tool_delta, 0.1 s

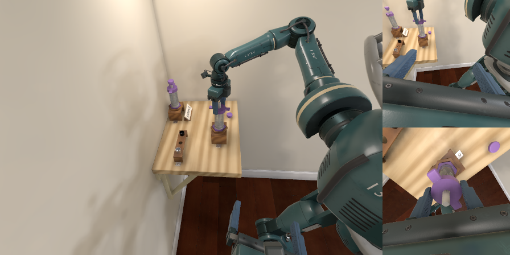R 65 565 717, -2 100 0, 58 1 82, 54. L 109 445 182, 26 30 92, 92 20 -33, 110. Base. Camera 751, -7 68 73, 99 10 0

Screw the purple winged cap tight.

R501500500499500556491 L500500500 B500500500
